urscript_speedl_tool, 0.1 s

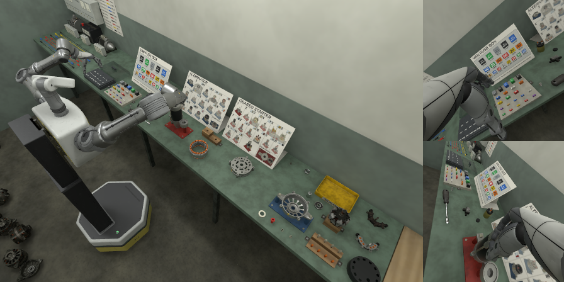R -255 1023 1177, 0 100 -1, -13 1 99, 0, tips 18 40 121, 19 60 123, 7 49 68, -11 47 60. L -824 949 1482, 0 100 0, -68 0 -73, 104, tips 9 10 133, 25 -112 135, 6 -113 135, -11 -113 131. Base. Camera 1254, 1 76 66, 100 -2 0

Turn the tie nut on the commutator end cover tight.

speedl(in_tool([0.003, 0.001, 0.000, 0.02, 0.04, 0.12]), a=5) # right
rq_move(255) # right
set_thumb([-0.011, -0.017, 0.007]) # right
set_index([-0.004, 0.013, 0.006]) # right
set_middle([0.000, 0.000, 0.000]) # right
set_ring([0.000, 0.000, 0.000]) # right
speedl(in_tool([-0.007, -0.001, 0.004, 0.00, 0.00, 0.00]), a=5) # left
rq_move(0) # left
set_thumb([0.000, 0.000, 0.000]) # left
set_index([0.000, 0.000, 0.000]) # left
set_middle([0.000, 0.000, 0.000]) # left
set_ring([0.000, 0.000, 0.000]) # left
set_base([0.000, 0.000, 0.00])
